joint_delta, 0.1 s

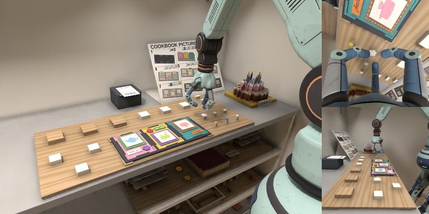R joints 26 31 109 6 33 -13, 408 -210 76, 0 0 -100, 95 -32 0, 29, tips 0 -22 133, 20 11 133, -20 11 133. Torso joints 280. Base. Camera -33 477 460, 63 -64 -44, -71 -71 2

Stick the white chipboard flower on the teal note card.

R521520494504485441501t500500500i500500500m500500500
